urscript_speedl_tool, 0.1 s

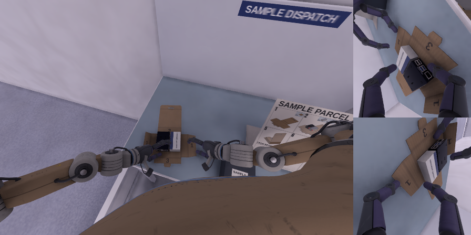R 81 606 228, -53 75 40, -60 -66 44, 51, tips 0 -35 146, 0 33 147. L -59 598 215, 64 64 42, -54 76 -36, 68, tips 0 42 145, 0 -43 147. Base. Head -18 57. Camera 644, 0 84 54, 100 0 0

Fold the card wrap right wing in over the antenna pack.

speedl(in_tool([0.015, 0.050, -0.028, 0.00, 0.00, 0.00]), a=5) # right
rq_move(151) # right
set_thumb([0.000, 0.000, 0.000]) # right
set_index([0.000, 0.000, 0.000]) # right
speedl(in_tool([0.000, 0.000, 0.000, 0.00, 0.00, 0.00]), a=5) # left
rq_move(84) # left
set_thumb([0.000, -0.011, -0.004]) # left
set_index([0.000, 0.000, 0.000]) # left
set_base([0.000, 0.000, 0.00])
set_head([0.00, 0.00])
